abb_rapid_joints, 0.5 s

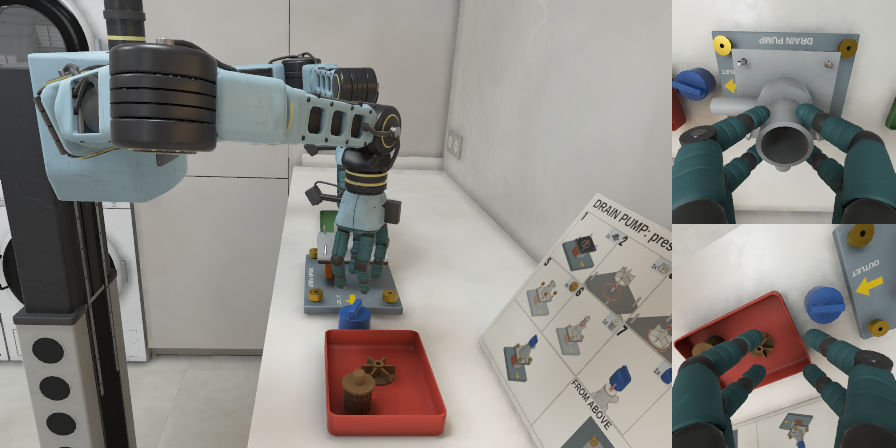R joints 109 56 -113 111 98 -80 -15, 446 -232 138, -1 1 -100, 41 91 0, 35, tips 19 -26 131, 19 26 131, -19 26 131, -19 -25 131. L joints 95 17 -90 93 93 -90 -13, 449 0 173, 3 0 -100, -2 100 0, 20, tips 21 17 128, 19 -20 129, -19 -21 130, -19 22 130. Torso joints 802. Base. Camera 377 -920 463, 4 94 -34, 100 -3 4
T_ROB_R: MoveAbsJ [108.9,56.3,-113.0,110.6,98.0,-79.8,-14.6], vmax, fine, tool0;
T_ROB_R: g_MoveTo 35.3;
T_ROB_R: Set_thumb [18.5,-25.8,131.4];
T_ROB_R: Set_index [18.6,25.7,131.1];
T_ROB_R: Set_middle [-18.6,25.9,131.0];
T_ROB_R: Set_ring [-18.6,-25.5,131.3];
T_ROB_L: MoveAbsJ [94.9,17.3,-90.2,93.4,92.8,-90.2,-12.8], vmax, fine, tool0;
T_ROB_L: g_MoveTo 20.5;
T_ROB_L: Set_thumb [21.3,17.1,128.3];
T_ROB_L: Set_index [18.6,-19.5,129.4];
T_ROB_L: Set_middle [-18.6,-20.7,130.0];
T_ROB_L: Set_ring [-18.6,21.6,130.3];
Set_torso [802.1];
Set_base [0.0,0.0,0.0];

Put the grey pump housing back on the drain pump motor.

T_ROB_R: MoveAbsJ [105.0,56.4,-115.4,118.0,96.6,-69.3,45.4], vmax, fine, tool0;
T_ROB_R: g_MoveTo 35.4;
T_ROB_R: Set_thumb [18.5,-26.0,131.4];
T_ROB_R: Set_index [18.6,25.6,131.5];
T_ROB_R: Set_middle [-18.6,26.2,131.3];
T_ROB_R: Set_ring [-18.6,-25.8,131.4];
T_ROB_L: MoveAbsJ [95.7,17.3,-89.4,93.5,93.8,-91.4,-12.3], vmax, fine, tool0;
T_ROB_L: g_MoveTo 55.1;
T_ROB_L: Set_thumb [18.7,37.0,130.6];
T_ROB_L: Set_index [18.6,-35.6,130.5];
T_ROB_L: Set_middle [-18.6,-36.0,130.2];
T_ROB_L: Set_ring [-18.6,36.1,130.4];
Set_torso [803.0];
